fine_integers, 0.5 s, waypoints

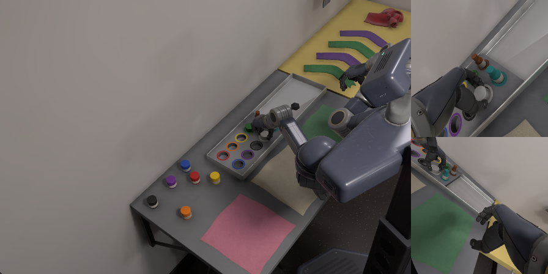R 475 -294 980, 0 0 -100, 92 40 0, 46, tips 15 16 124, 24 77 125, 7 77 125, -10 40 66, -22 39 59. L 574 64 842, 0 0 -100, -99 -11 0, 31, tips 15 -23 124, 24 -69 125, 7 -69 125, -10 -43 56, -22 -42 51. Base. Camera -513 774 2207, 64 -26 -72, -47 -87 -11
47463,-29427,98037,17224,26231,44,4606,1521,1633,12432,2391,7747,12500,670,7730,12487,-997,4042,6598,-2175,3891,5914,57425,6444,84225,23440,-20906,18,3127,1514,-2282,12426,2387,-6890,12548,677,-6928,12469,-994,-4307,5584,-2163,-4155,5133,0,0,0

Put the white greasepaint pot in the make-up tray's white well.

47514,-29427,98005,17223,26226,16,4656,1535,1577,12432,2386,7746,12488,673,7732,12488,-1004,4046,6613,-2131,3890,5838,57422,6458,84041,23427,-20903,-24,4308,1496,-1498,12446,2383,-7711,12545,678,-7689,12516,-1001,-4273,5672,-2143,-4104,5235,-3,-13,0
